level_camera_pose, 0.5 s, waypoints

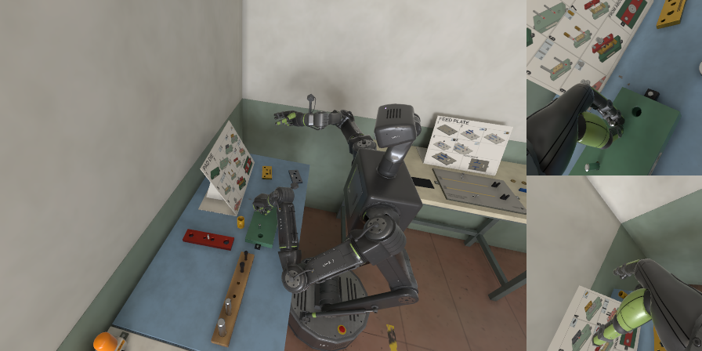R 102 576 1080, -95 31 -3, 3 18 98, 96, tips 15 -12 123, 24 105 124, 6 106 125, -10 40 69, -21 38 62. L 54 864 732, 1 100 0, 73 -1 -68, 0, tips 15 -37 124, 24 -49 125, 6 -54 125, -10 -42 57, -22 -41 52. Base. Camera 1758, 4 66 75, 100 -6 0
R525644520405531497503518598096t500500500i500500500m500500500r500500500l500500500 L514716433501600500573499432000t500500500i500500500m500500500r500500500l500500500 B500500500

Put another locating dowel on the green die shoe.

Ri499500500r500500497l500501498 L514713433501600500573499432027t500520500i501480500m500482500r500501504l500501503
